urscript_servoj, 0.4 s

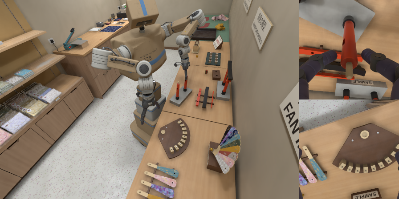R joints -48 136 44 98 -71 26 46, 399 -391 250, 0 0 -100, 0 100 0, 126, tips 0 -74 146, 0 74 147. L joints 116 8 -115 118 -66 7 139, 335 133 185, 13 7 -99, -52 85 -1, 33, tips 0 25 145, 0 -24 146. Torso joints 571. Base. Camera 788 -749 885, -52 49 -70, 75 66 -10
servoj([-0.8452, 2.3795, 0.7630, 1.7028, -1.2382, 0.4554, 0.8114]) # right
rq_move(0) # right
set_thumb([0.000, -0.074, 0.146]) # right
set_index([0.000, 0.074, 0.147]) # right
servoj([2.0204, 0.1327, -2.0055, 2.0633, -1.1540, 0.1153, 2.4250]) # left
rq_move(188) # left
set_thumb([0.000, 0.025, 0.145]) # left
set_index([0.000, -0.024, 0.146]) # left
set_torso([0.571])
set_base([0.000, 0.000, 0.0000])

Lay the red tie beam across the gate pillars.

servoj([2.0575, 0.1478, -1.9809, 2.0571, -1.1716, 0.1663, 2.4156]) # left
rq_move(185) # left
set_thumb([0.000, 0.025, 0.146]) # left
set_index([0.000, -0.025, 0.147]) # left
set_base([0.000, 0.000, 0.0001])
